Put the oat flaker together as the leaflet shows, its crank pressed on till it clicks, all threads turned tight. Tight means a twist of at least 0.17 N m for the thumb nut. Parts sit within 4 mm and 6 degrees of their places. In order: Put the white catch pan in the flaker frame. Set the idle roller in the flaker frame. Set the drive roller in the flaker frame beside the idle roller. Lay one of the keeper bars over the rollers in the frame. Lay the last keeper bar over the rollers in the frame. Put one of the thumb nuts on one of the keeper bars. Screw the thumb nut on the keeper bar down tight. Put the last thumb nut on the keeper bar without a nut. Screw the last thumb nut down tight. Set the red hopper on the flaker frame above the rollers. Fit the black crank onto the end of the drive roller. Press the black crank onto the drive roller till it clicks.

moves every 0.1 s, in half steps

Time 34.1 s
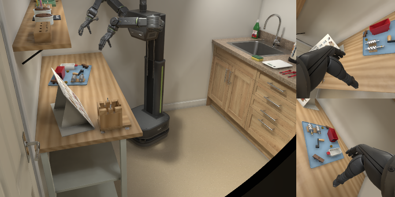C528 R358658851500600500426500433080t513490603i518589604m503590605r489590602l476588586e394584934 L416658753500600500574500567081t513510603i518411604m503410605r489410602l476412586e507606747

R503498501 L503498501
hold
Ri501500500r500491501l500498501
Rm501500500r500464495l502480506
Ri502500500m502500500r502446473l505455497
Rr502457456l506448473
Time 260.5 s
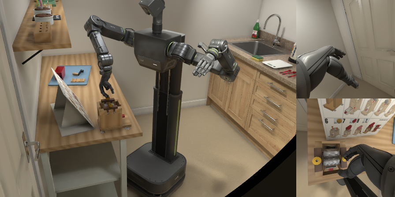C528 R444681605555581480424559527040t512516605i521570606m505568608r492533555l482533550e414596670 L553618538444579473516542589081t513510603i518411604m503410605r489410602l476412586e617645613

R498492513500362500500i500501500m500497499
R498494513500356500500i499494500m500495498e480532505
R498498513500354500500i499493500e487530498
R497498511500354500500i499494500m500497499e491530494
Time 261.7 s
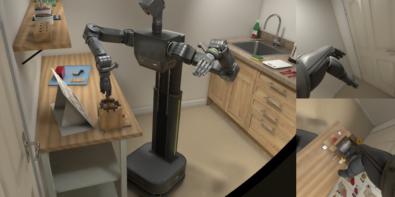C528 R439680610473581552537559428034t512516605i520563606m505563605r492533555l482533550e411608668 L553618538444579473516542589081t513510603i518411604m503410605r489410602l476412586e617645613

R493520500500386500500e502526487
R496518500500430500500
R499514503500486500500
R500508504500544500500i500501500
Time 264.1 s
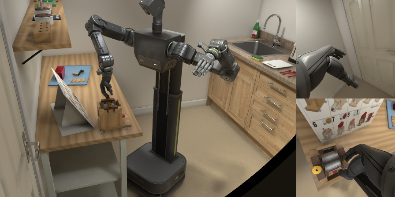C528 R443682604544581462438558553033t512516605i520562605m506562605r492533555l482533550e416595669 L553618538444579473516542589081t513510603i518411604m503410605r489410602l476412586e617645613

Ri502509501
R501508502499498498500
R501500502499480498500i501509501m500508502
R502490503499454498500
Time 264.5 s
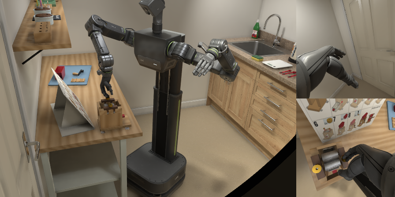C528 R443682604546581465435558549034t512516605i520563606m505563606r492533555l482533550e415596669 L553618538444579473516542589081t513510603i518411604m503410605r489410602l476412586e617645613

R501486506499418498500
R501486509499388498500m500506500e480520513
R500490512497368499500m500503500e480522510
R499494514498358501500i500496500m500496499
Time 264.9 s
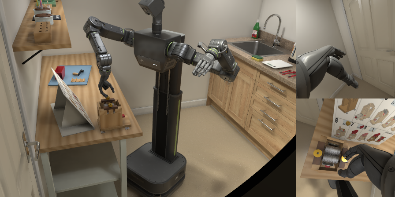C528 R444680606559581497419559505041t512516605i521571606m505570607r492533555l482533550e412598671 L553618538444579473516542589081t513510603i518411604m503410605r489410602l476412586e617645613

R499496514498354501500i499493499m500494498
R496498512500354500500i499493499m500494498
R493500511500354500500e490532495
R492500510500354500500e495528491
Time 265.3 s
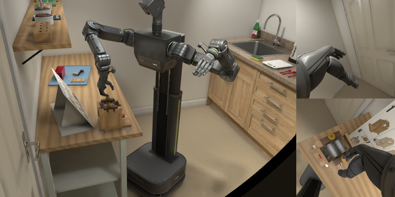C528 R443680609543581540440559445035t512516605i520563605m505563605r492533555l482533550e410604671 L553618538444579473516542589081t513510603i518411604m503410605r489410602l476412586e617645613

R491500508500354500500e498526489
R493500507500354500500e499530487
R491500505500354500500e502524487
R490500504500352500500e509508485
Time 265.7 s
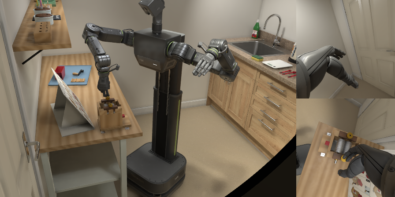C528 R440680610502581559497559419034t512516605i520563605m505563605r492533555l482533550e409608669 L553618538444579473516542589081t513510603i518411604m503410605r489410602l476412586e617645613

R489504502500354500500e509508485
R491510501500356500500e506514487
R493516500500376500500e503522486
R494520499500404500500e501524490
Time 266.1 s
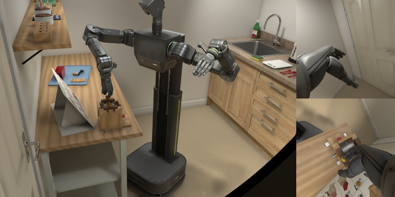C528 R438682609461581544553559439034t512516605i520563605m505563605r492533555l482533550e410609667 L553618538444579473516542589081t513510603i518411604m503410605r489410602l476412586e617645613

R498516501500460500500e502514492
R499510503500514500500e502504496
R501508506500570500500e501494502
R501506509500610500500m500503501e500488504
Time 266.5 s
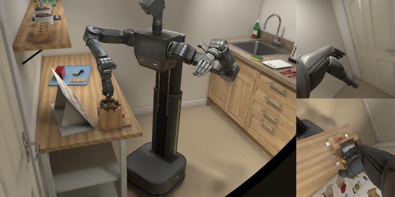C528 R438683609464581546549558435031t512516605i519559605m505560604r492533555l482533550e411610667 L553618538444579473516542589081t513510603i518411604m503410605r489410602l476412586e617645613

R504506510500634500500i501505501m500504502e500484507
R505504509500644500500e499480510
R506504506502648499500i501506501m500505502e500484507
R508506505502650499500i501506501m500505502e497484511
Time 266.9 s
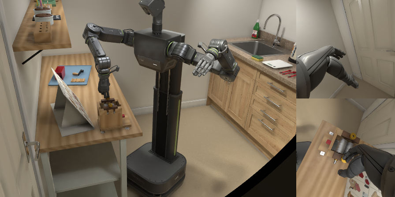C528 R441683610507581558491558419031t512516605i520560605m505560604r492533555l482533550e410607668 L553618538444579473516542589081t513510603i518411604m503410605r489410602l476412586e617645613

R508506502502650499500i501507501m500505502
R508506502502650499500m500506503
R507506500502650499500i501508501e506474506
R506506499502650499500m501507503
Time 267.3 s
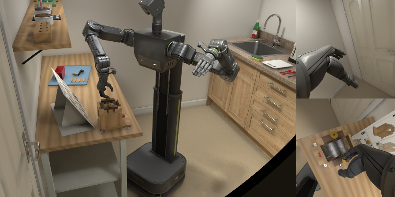C528 R443682608546581535436558450032t512516605i520561605m505561605r492533555l482533550e410604670 L553618538444579473516542589081t513510603i518411604m503410605r489410602l476412586e617645613

R505508497502650499500i501508501
R505508497502650499500e518470496
R502508496501650497500i501508501e524468493
R501508494501646497500m500507502e528468488
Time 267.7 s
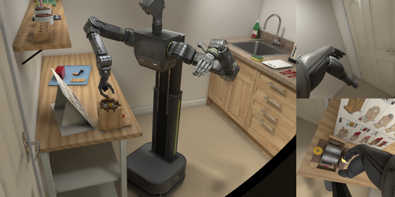C528 R444682606558581491420558512033t512516605i519561605m506562605r492533555l482533550e413599670 L553618538444579473516542589081t513510603i518411604m503410605r489410602l476412586e617645613

R500508496501628497500i502509501e521480489
R499508498502602499500m500507502e514490489
R500508500500566500500e507498493
R500504500499536498500
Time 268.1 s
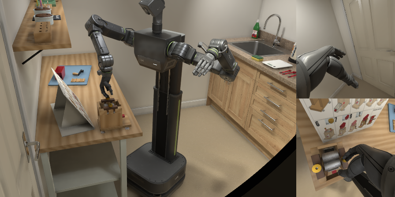C528 R443682604545581464436558550033t512516605i520562606m506563605r492533555l482533550e416595669 L553618538444579473516542589081t513510603i518411604m503410605r489410602l476412586e617645613

R501500502499516498500m499506502
R501492502499506498500i501509500
R502486503501494502500m499505501
R500482504503478505500
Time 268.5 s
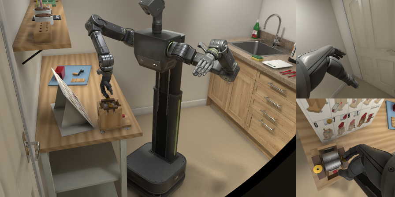C528 R443681604545582463437558551039t512516605i521569606m505567607r492533555l482533550e416595669 L553618538444579473516542589081t513510603i518411604m503410605r489410602l476412586e617645613

R500484507508440514500i501503500m500501500e497510495
R501492509510404524500i499495500m500496499e500514488
R499500510509374534500i499493500m500495499e507510484
R499506510505360539500i499494500m500496499e502510492
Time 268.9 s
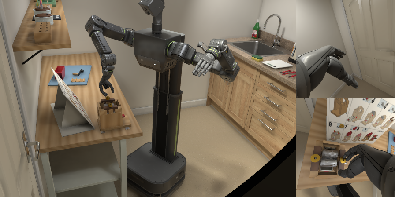C528 R443680606545589491412546514036t512516605i520565606m505564606r492533555l482533550e416596668 L553618538444579473516542589081t513510603i518411604m503410605r489410602l476412586e617645613

R498506508497354542500m500498499e493508504
R496506509490354541500
R494504509482354539500i500499500
R493504507474354535500e468496543
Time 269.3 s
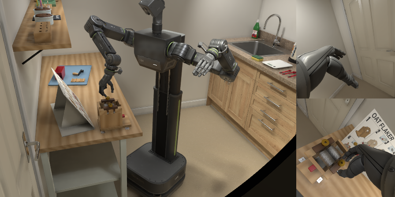C528 R442681607520597514422525442034t512516605i520563606m505563605r492533555l482533550e414596670 L553618538444579473516542589081t513510603i518411604m503410605r489410602l476412586e617645613

R495504503468352529500e456502558
R497504502466356521500e437528574
R498510501471380513500
R497516502475412506500
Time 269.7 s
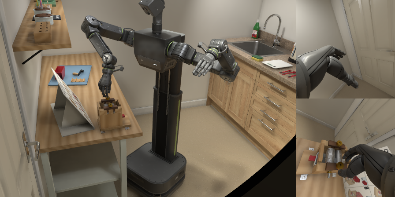C528 R440683607501600505482505402034t512516605i520563606m505563605r492533555l482533550e406599680 L553618538444579473516542589081t513510603i518411604m503410605r489410602l476412586e617645613

R497522502485448502500
R498526501
R501526502
R501522502497498499500
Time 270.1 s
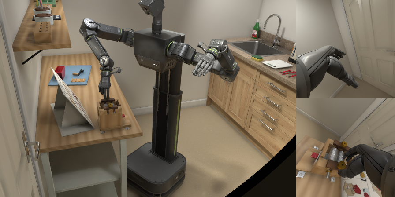C528 R440687606500600500498500400034t512516605i520563606m505563605r492533555l482533550e403604683 L553618538444579473516542589081t513510603i518411604m503410605r489410602l476412586e617645613

R499516503
R498510504
R498506504
R499502503500500500500
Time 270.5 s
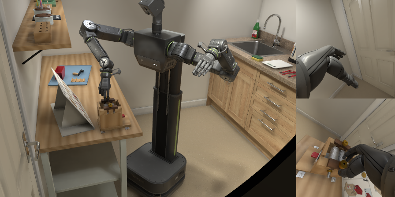C528 R440688606500600500498500400034t512516605i520563606m505563605r492533555l482533550e402606683 L553618538444579473516542589081t513510603i518411604m503410605r489410602l476412586e617645613

hold
hold
hold
R500500504
Rt500506500i500493500m500495500
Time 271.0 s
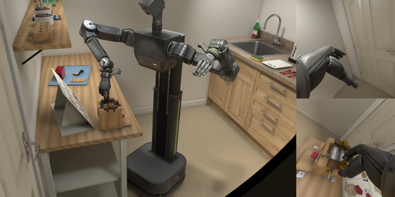C528 R440689606500600500498500400034t512516605i520563606m505563605r492533555l482533550e402606683 L553618538444579473516542589081t513510603i518411604m503410605r489410602l476412586e617645613

Rt500511500m500489500
Rt500508500i500493499
Rt500502500i500494500m500495500
Rt501504498i500497499m500499499
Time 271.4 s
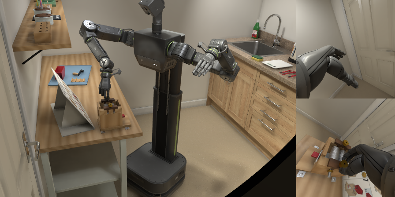C528 R440689606500600500498500400020t512522605i520554606m505554606r492533555l482533550e402606683 L553618538444579473516542589081t513510603i518411604m503410605r489410602l476412586e617645613

Rt501513496i499494498m500496497r500501499l500500498
R501498502500504500500t502521493i498492497m500492496r500500497l501500498
R501498502500510500500t502521493i498491497
R501498502500524500500t501514496i499494498m500495498r500500498l501501498
R498498501500538500500t501516495i499493498m500494498r500500498
